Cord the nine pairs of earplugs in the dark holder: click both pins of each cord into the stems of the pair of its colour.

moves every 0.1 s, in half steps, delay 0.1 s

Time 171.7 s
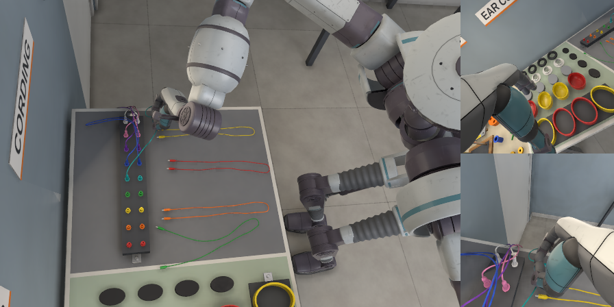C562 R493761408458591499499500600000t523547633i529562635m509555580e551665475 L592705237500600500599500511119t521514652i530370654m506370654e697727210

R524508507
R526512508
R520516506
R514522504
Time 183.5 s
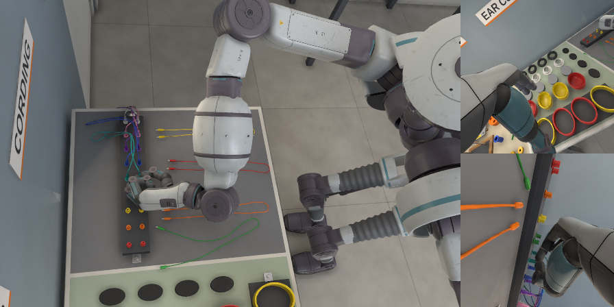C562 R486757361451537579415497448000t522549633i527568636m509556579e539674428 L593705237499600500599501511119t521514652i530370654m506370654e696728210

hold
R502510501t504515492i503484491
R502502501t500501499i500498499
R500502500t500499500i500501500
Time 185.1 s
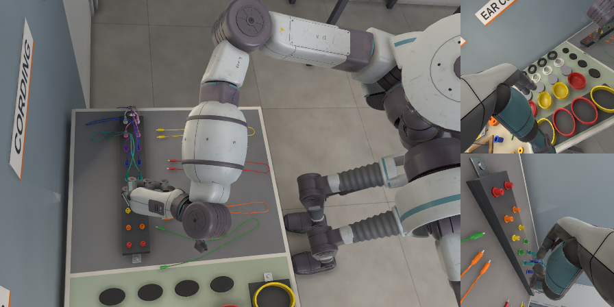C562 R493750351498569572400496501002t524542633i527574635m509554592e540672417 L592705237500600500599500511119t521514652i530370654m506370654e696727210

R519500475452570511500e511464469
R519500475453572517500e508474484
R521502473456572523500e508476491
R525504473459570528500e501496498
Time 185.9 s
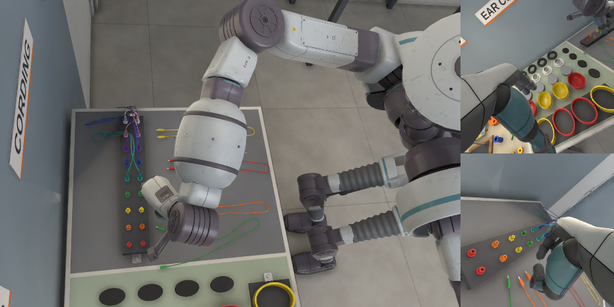C562 R503753336504599510453493588002t524542633i527574635m509555592e543664410 L593705237500600500599500511119t521514652i530370654m506370654e696728210

R528512466486570546500
R526514465493568546500e495556453
R525516466497562544500e492580451
R520520470502554537500e501562441
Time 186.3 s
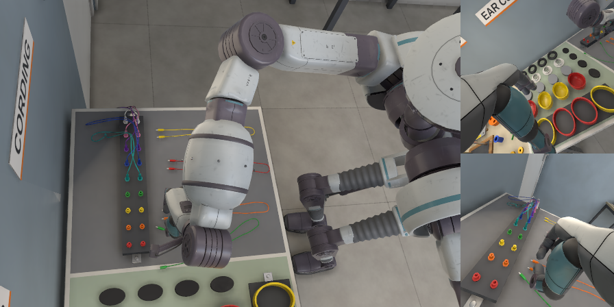C562 R508755329475597507501493600002t524542633i527574635m509555592e542673401 L593705237500600500599500511119t521514652i530370654m506370654e696727210

R516520477505544532500e513524434
R511518481506530523500e516506443
R509526489504518512500e508516462
R502516497501510506500
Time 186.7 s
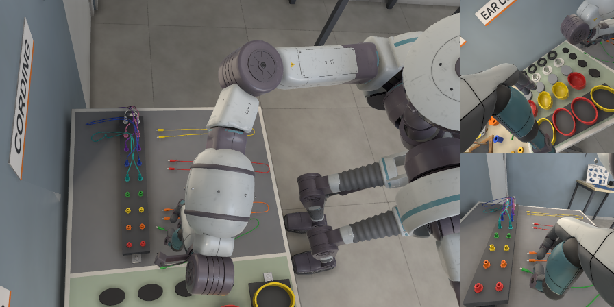C562 R510760325462590518528492596002t524542633i527574635m509555592e545677390 L593705237500600500599500511119t521514652i530370654m506370654e696727210

hold
hold
hold
R492502502
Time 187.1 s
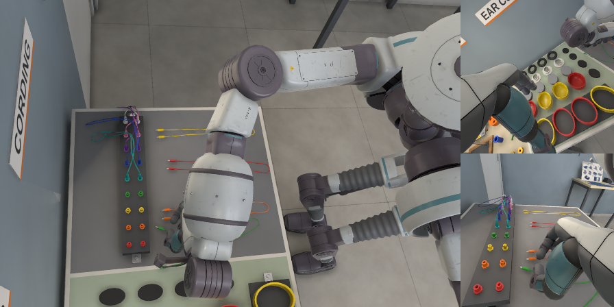C562 R510760326461590519528492596002t524542633i527574635m509555592e545678390 L592705237500600500599500511119t521514652i530370654m506370654e696727210

R481506504
R474510507
R474516507500502500500
R482522505e496526502
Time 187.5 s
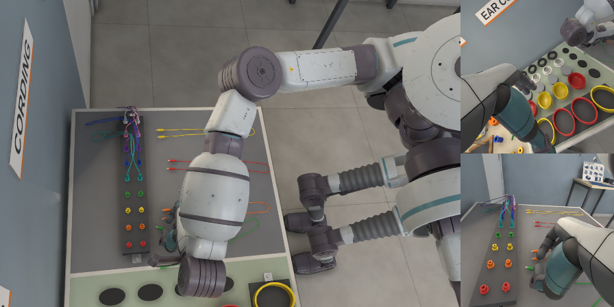C562 R505762327462590519529492595002t524542633i527574635m509555592e544680390 L592705237500600500599500511119t521514652i530370654m506370654e696728210

R492526502e494534501
R497524501
R500518500t500502500i500499500
R500510500t501505500i501495500
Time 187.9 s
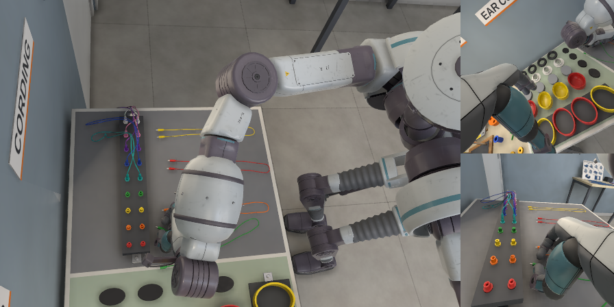C562 R504767327462590519529492595002t524542633i527574635m509555592e544685390 L592705237500600500599500511119t521514652i530370654m506370654e696727210

R500508500
Rt500504500i500495500
Rt500503500i500495500
hold
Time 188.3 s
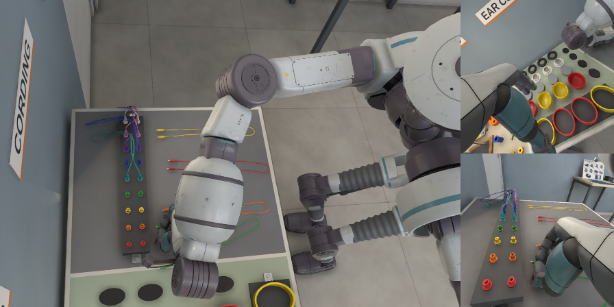C562 R504768327462590519529492595000t524547633i527568636m509555592e544685390 L593705237500600500599500511119t521514652i530370654m506370654e696727210

Rt500498500i500500499
Rt500501499i500498498
R500502500t500503498i501497497m500500496
Rt500504498i501496498
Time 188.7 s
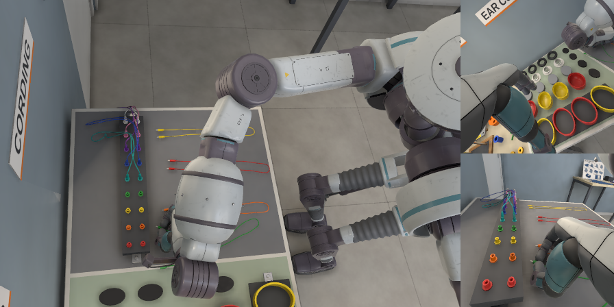C562 R504768327462590519529492595000t525547633i527568635m509555592e544685390 L593705237500600500599500511119t521514652i530370654m506370654e696727210

R500500500t500505498i501495498m500500496
R500492500t500504498i500496498m500500496
R500478500t500502499i500498499m500500496
R498462503499492494500m500500496
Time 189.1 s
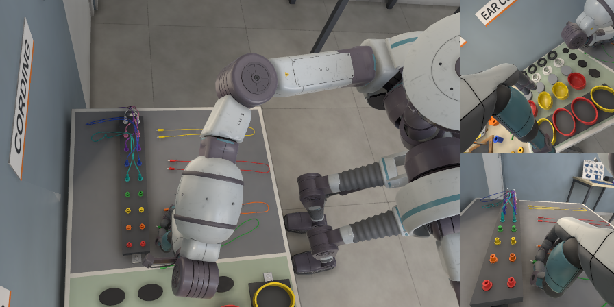C562 R504766327462590519529492595000t524547633i527568635m509555586e544684390 L592705237500600500599500511119t521514652i530370654m506370654e696727210

R493450507498484489500m500500496
R487444513495472479500t500503499i500497499m500500496e490464547
R482446517496460471500e488472562
R476452522496448463500e492452562
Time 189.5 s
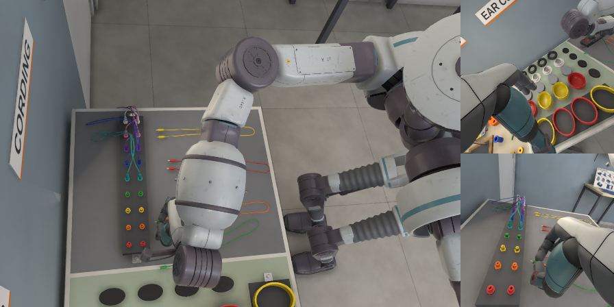C562 R502755329472595510509492599000t524547633i527568635m509555581e542677399 L593705237500600500599500511119t521514652i530370654m506370654e696728210

R472458524499440458500i501496498m500501498e509410544
R470464523507434454500t501505498i501495497e517406528
R471474522512430453500e510444524
R468484519518428452500t501506497i501494496m500500499e504476519
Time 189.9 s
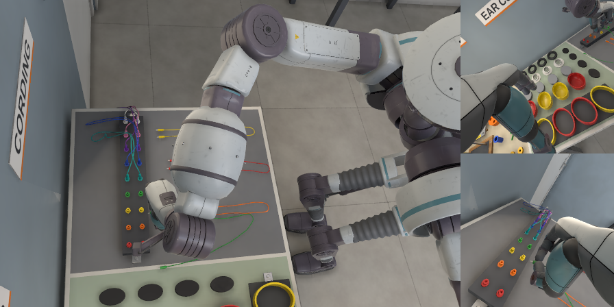C562 R498748333500600507461493592000t525547633i527568636m509556579e544662406 L593705237499600500599501511119t521514652i530370654m506370654e696727210

R464490522523428455500t501507497i502493496
R466496518530428460500
R470498516535428466500
R474500514541428472500e504500483
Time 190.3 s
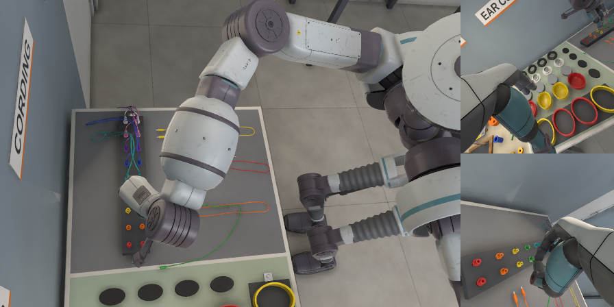C562 R491747339520592533420496559000t525547633i529568636m509556579e545661405 L592705237500600500599500511119t521514652i530370654m506370654e696727210

R477500513542428477500e499506490
R478504514546428482500e497510501
R478504514548426489500e496508509
R480504515548428496500e501492510
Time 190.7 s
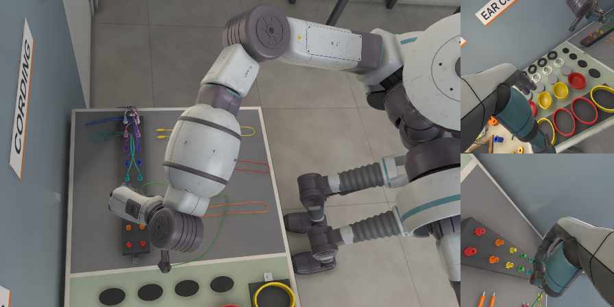C562 R486746343505573568401498510000t525547633i529568636m509556579e544663405 L592705237500600500599500511119t521514652i530370654m506370654e696727210

R483504515548430501500e506476513
R486504514543436505500e500486522
R488508514536444507500e490508539
R490520515528454509500e485524543
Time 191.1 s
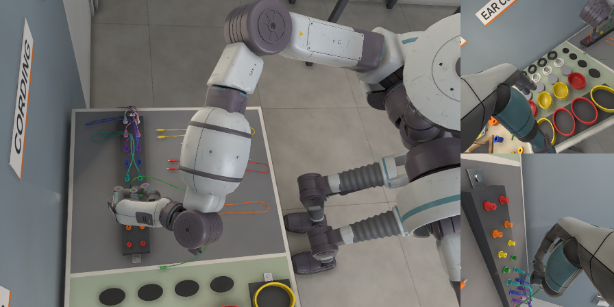C562 R481746347468548581407499464000t525547633i529568636m509556579e544661409 L593705237499600500599500511119t521514652i530370654m506370654e696727210

R491530513522464510500e490520529
R496534507514478507500
R499534502t500505498i500495497
R501522498500498500500t500503499i500496498
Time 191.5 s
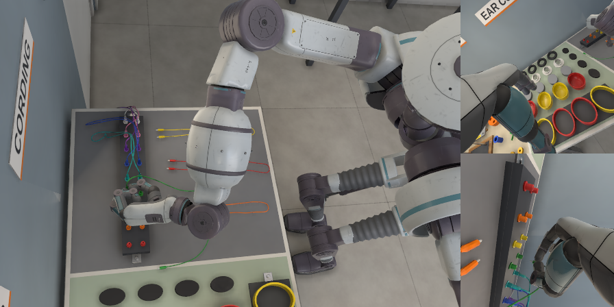C562 R479751348452537579415500448000t525547633i528568636m509556579e542664412 L592705237500600500599500511119t521514652i530370654m506370654e696728210

R500510500m500500501
hold
Ri500497498
hold
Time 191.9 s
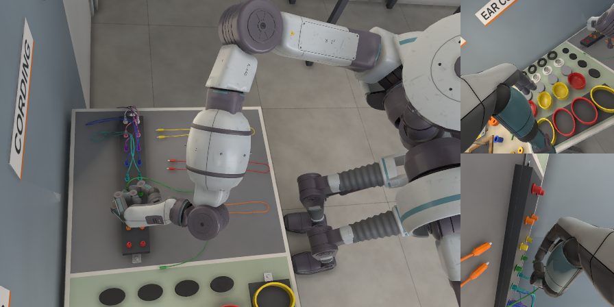C562 R479753348452538579415500448000t525547633i528568636m509556580e542665412 L593705237500600500599500511119t521514652i530370654m506370654e696728210

R498504499499500502500
R497510501
R499512502499500502500
R500510500
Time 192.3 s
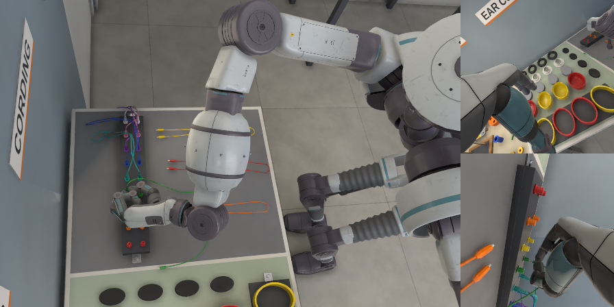C562 R478754348451538579415499448000t525547633i527568636m509556580e542666412 L592705237500600500599500511119t521514652i530370654m506370654e696728210

R501506498
Rt501504498i501496498
Rt501503498
hold
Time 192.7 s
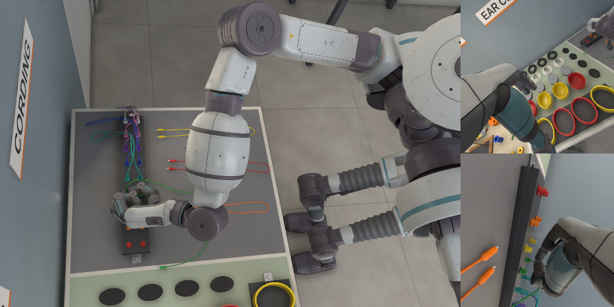C562 R479755348451538579415499448000t524547633i528568636m509556580e542667412 L593705237500600500599500511119t521514652i530370654m506370654e696728210

hold
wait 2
Rm500500501
Rt501504499i501495498
Rt501508496i501492495m500499502
